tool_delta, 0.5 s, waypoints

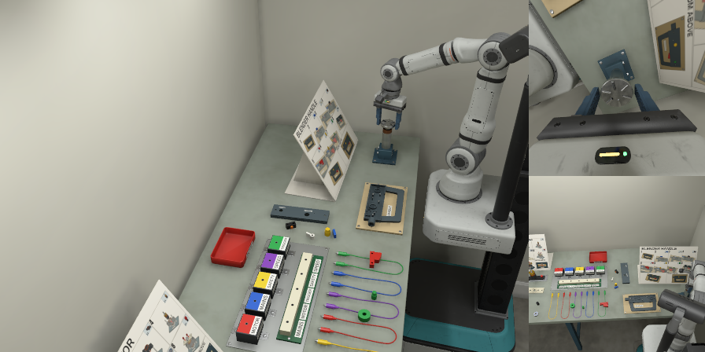R 413 1113 1823, 0 100 0, -84 0 55, 64. Base. Camera 1269, -3 59 81, 100 5 0

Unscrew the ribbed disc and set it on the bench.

R500500500500500623500 B500500500
